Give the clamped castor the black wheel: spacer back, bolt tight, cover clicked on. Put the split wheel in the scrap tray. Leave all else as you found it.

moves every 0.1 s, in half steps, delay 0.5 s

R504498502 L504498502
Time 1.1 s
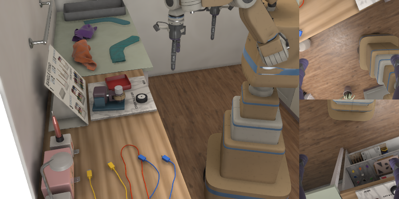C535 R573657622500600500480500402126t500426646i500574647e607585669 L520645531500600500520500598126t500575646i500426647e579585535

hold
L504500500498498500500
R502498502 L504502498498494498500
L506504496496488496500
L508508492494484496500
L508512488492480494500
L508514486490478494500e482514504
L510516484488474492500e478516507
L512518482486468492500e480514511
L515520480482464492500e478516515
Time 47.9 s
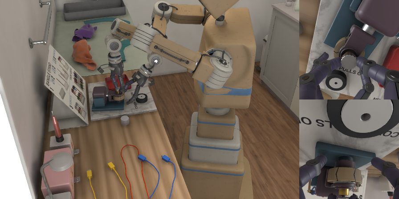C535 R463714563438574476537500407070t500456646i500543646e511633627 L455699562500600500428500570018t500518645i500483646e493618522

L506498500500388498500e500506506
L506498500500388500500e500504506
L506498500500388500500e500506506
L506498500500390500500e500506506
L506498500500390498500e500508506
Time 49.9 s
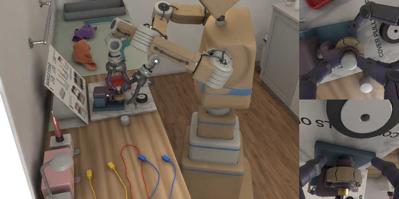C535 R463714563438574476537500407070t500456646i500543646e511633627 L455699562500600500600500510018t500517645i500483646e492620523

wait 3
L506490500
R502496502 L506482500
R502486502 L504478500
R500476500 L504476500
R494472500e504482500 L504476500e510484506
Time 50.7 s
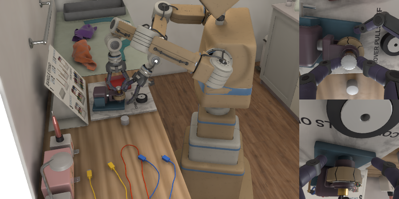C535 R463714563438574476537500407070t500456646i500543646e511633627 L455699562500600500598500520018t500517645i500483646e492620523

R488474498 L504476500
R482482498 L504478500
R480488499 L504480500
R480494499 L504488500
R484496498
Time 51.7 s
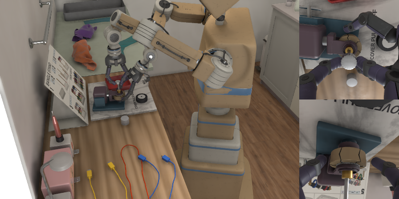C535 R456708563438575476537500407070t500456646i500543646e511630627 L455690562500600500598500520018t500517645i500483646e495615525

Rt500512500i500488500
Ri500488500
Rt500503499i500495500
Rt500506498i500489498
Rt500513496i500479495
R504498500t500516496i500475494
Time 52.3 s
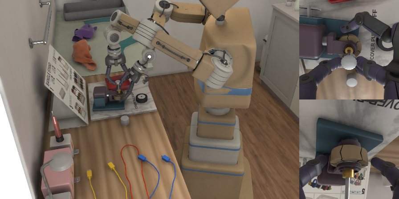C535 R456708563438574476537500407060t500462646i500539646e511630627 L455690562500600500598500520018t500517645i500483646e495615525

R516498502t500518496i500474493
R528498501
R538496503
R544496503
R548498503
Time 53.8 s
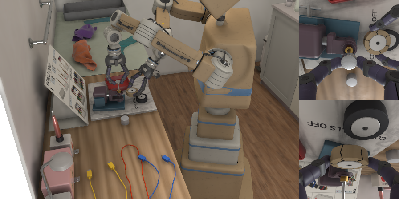C535 R469708571443575467550501414052t500466645i500534646e511627642 L455690562500600500598500520018t500517645i500483646e495615525

R452490567502462500500
R456494563502464500500
R461498555500468500500
R477512535500480500500
R490526516500492500500
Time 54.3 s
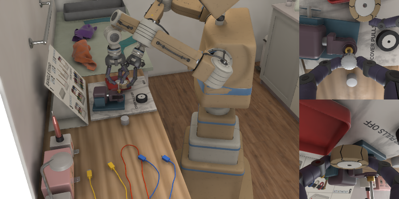C535 R457706589458576451576500435052t500466645i500534646e516629665 L455690562500600500598500520018t500517645i500483646e495615524

R498536504
R502538500
R504532498
R504526496
R504516498
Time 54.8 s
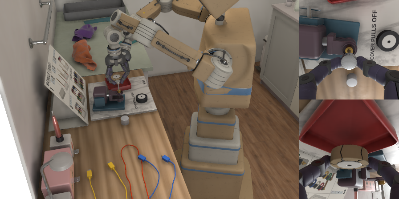C535 R448709601470576442589500454052t500466645i500534646e516633668 L455690562500600500598500520018t500517645i500483646e495615524

hold
R502500500502500500500
hold
hold
Rt500513498i500480496
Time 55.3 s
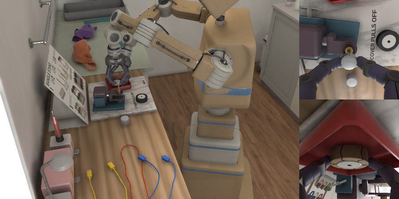C535 R448717601470576442589500454052t500466645i500534646e515638667 L455690562500600500598500520018t500517645i500483646e495615524

Rt500504499i500493499
Rt500499500i500501500
Rt500497500i500503500
Rt500495500i500505500
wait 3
R502494498
R502484498
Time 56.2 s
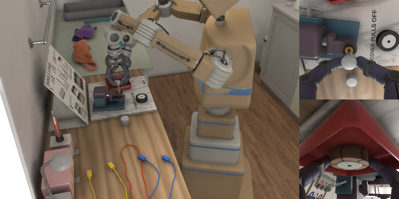C535 R448717601470576443589500454058t500463646i500537646e515638667 L455690562500600500598500520018t500517645i500483646e495615525

R504468498
R508448496
R512440492500502500500
R510458494
R504482496e500502502
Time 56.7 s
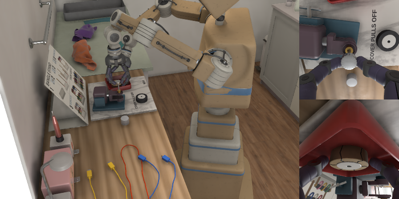C535 R448716601470576443589500454064t500460646i500540646e515638667 L455690562500600500598500520018t500517645i500483646e495615525

R506496496500502500500t500497501i500503501e498518504
R527496479500514500500
R555494459498528500500t500497500
R571496446498536500500i500501500
R575498444498536502500
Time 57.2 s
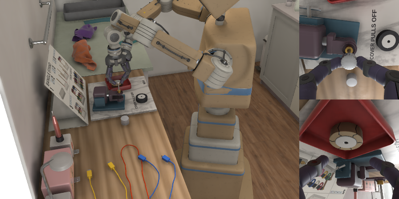C535 R449706600469576443588501453064t500460646i500540646e517632668 L455690562500600500598500520018t500517645i500483646e495615525

R574502442500536502500
R572502442500538500500e478484439
R572500442498538500500e474476411
R570500442498536502500
R570500442498536502500
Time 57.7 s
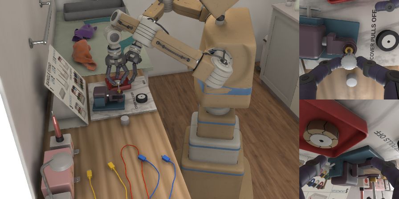C535 R462706590457576451575500434070t500456646i500543647e517633670 L455690562500600500598500520018t500517645i500483646e495615524

R567500446500534500500
R551498461500528500500
R535498475500520500500
R518498490
R506498498500504500500
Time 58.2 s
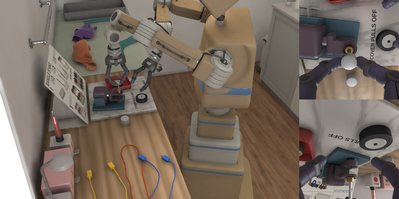C535 R480707576442574467550500413071t500456646i500543647e511627645 L455690562500600500598500520018t500517645i500483646e495615525

R502498500
hold
R502500500
R498512500
R492524498t500501500i500499500
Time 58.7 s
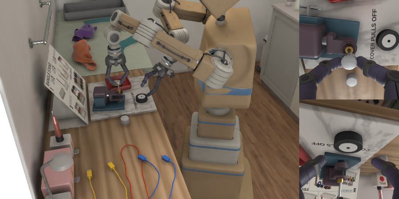C535 R487707570438574475537500407071t500456646i500543647e513625626 L455690562500600500598500520018t500517645i500483646e495615525

R488534496t500505500i500493499
R486536494t500501500i500499500
R486532494t500501500
R490522496t500499500e496516502
R494512498i500501500e498506500
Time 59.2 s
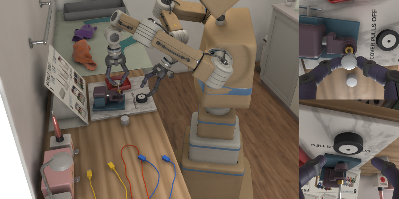C535 R486710569438574475537500407071t500456646i500543647e512627626 L455690562500600500598500520018t500517645i500483646e495615525

Re498506506
hold
hold
Rt500506500i500494500
Rt500502500i500498500
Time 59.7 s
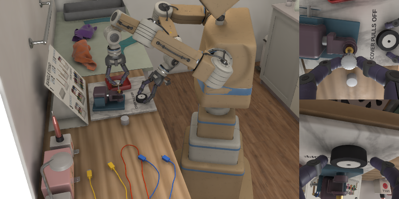C535 R483718568438574476537500407067t500458646i500542647e511633625 L455690562500600500598500520018t500517645i500483646e495615525

Rt500507500i500489499
Ri500495500
Rt500505500i500495500
Ri500495499
Rt500509498i500484497
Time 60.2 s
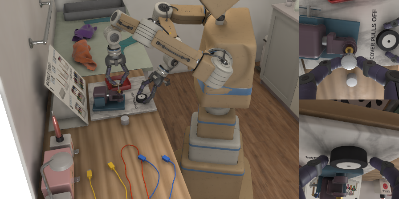C535 R482718568438574475537500407061t500461646i500539647e511634626 L455690562500600500598500520018t500517645i500483646e495615525

Rt500515497i500475494
Rt500517496i500474493
R504486500t500518496i500474493
R502474500
R496460498
R488452492
R472462483
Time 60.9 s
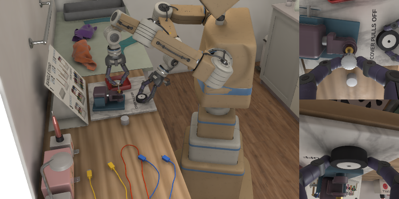C535 R482718568438574475537500407052t500465646i500533646e511634626 L455690562500600500598500520018t500517645i500483646e495615525

R457478475
R457490479
R468494487
R476496495e498504502
R480496499e500498502
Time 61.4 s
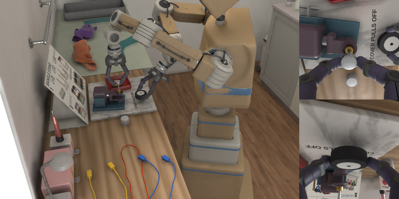C535 R480710567438574475537500407052t500465646i500533646e512628627 L455690562500600500598500520018t500517645i500483646e495615525

Re500498504
R498498500
hold
hold
R498496502
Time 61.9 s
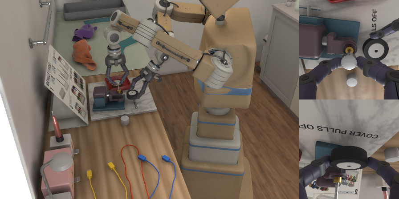C535 R471709563438574476537500407052t500465646i500533646e511629627 L455690562500600500598500520018t500517645i500483646e495615525

R492494500
R490494500
R490496500
hold
hold
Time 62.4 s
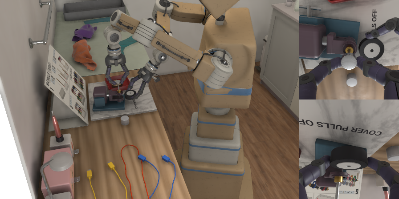C535 R469709563438574475537500407052t500465646i500533646e511629627 L455690562500600500598500520018t500517645i500483646e495615525

hold
hold
R496498500
R492500500
R492500500
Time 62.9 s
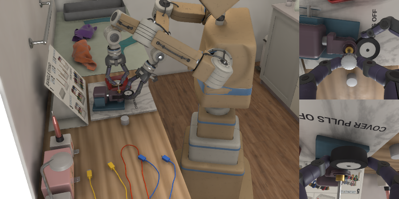C535 R467708563438574475537500407052t500465646i500533646e511629627 L455690562500600500598500520018t500517645i500483646e495615525

R496496500
R498494500
R500492500
R500492500
R500494500
hold
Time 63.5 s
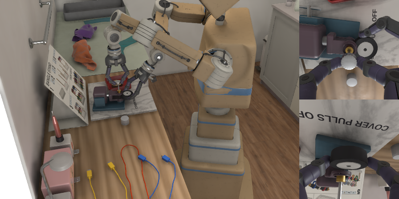C535 R465709563438574475537500407052t500465646i500533646e511630627 L455690562500600500598500520018t500517645i500483646e495615525

R500496502
R498498502
R498500500
hold
R502498500
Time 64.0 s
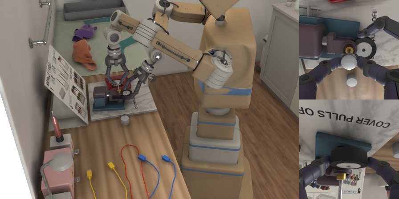C535 R464708563438574475537500407052t500465646i500533646e511630628 L455690562500600500598500520018t500517645i500483646e495615525

hold
hold
R492496500
R482496500
R478498501
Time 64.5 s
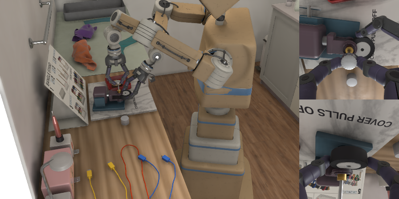C535 R464708563438574475537500407052t500465646i500533646e511630628 L455690562500600500598500520018t500517645i500483646e495615525

R476498501
R478496499
R482496500
R490496500
hold
hold
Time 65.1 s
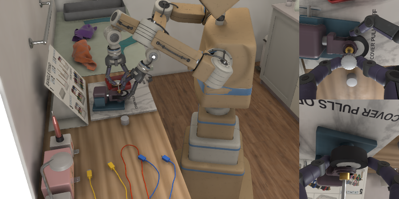C535 R459708563438574476537500407052t500465646i500533646e511631628 L455690562500600500598500520018t500517645i500483646e495615525

hold
hold
R502498500t500514497i500480495 L500504498
Rt500505499i500493499 L496508498500498502500
Rt500499500i500501500 L502506500
Rt500497500i500503500 L508502500
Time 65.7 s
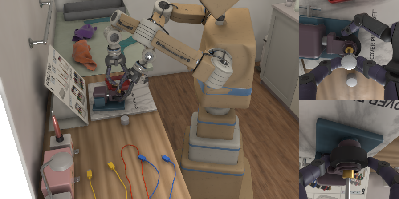C535 R456708562438574475537500407052t500465646i500533646e511632627 L455690562500600500598500520018t500517645i500483646e495615525

Rt500495500i500505500 L512500500
Rt500491500i500509500 L512498502
Rt500494500i500507500 L506500500
R504498502t500497500 L500500498
R512502504i500501500 L498498498
R520508503 L496498498
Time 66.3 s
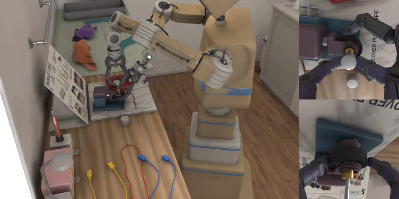C535 R456708562438574475537500407057t500462646i500536646e511632627 L455692562499600500598501521018t500517645i500483647e494616523

R528514503 L502500500
R534518503 L508500500
R526520503 L508500500
R514518502e500508498
hold
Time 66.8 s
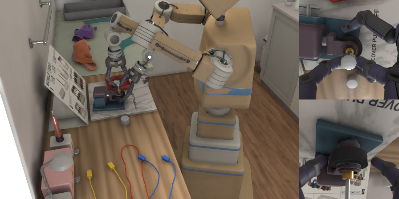C535 R457709563438574475537500407071t500456646i500543646e511632628 L454692562499600500598501521018t500517645i500483647e494616524

hold
hold
L500500500
L498502498
L502502500
